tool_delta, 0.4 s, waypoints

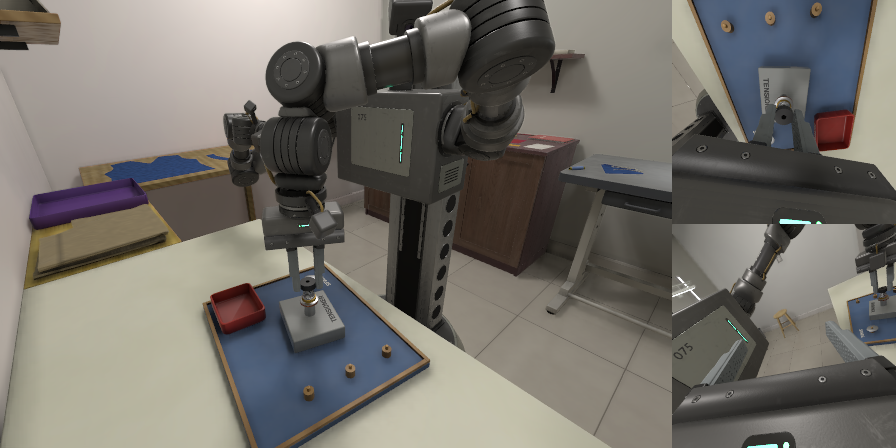R -92 147 808, 81 7 -58, -58 27 -77, 110. L -52 288 412, 0 100 0, -99 0 -17, 24. Camera 388, -1 42 91, 100 3 0

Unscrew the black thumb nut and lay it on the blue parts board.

R500500500500500500500 L499501500500500391492
